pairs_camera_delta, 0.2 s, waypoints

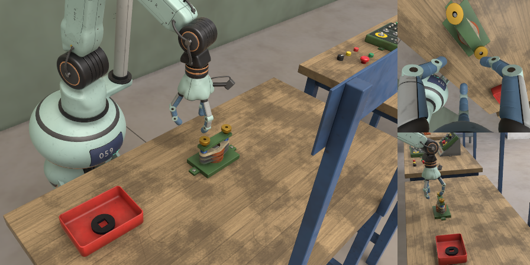R -11 -35 1098, -4 78 62, -42 55 -72, 71, tips 0 -45 147, 38 22 147, -37 21 147. Base. Camera 791, 5 -79 -61

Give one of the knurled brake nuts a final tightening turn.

position x=-5 y=-15 z=-16 rotation rx=+0.0 ry=+0.0 rz=+0.1 grip=+9 thumb thumb_x=+0 thumb_y=-4 thumb_z=+0 index index_x=+4 index_y=+3 index_z=-1 middle middle_x=-4 middle_y=+2 middle_z=+0
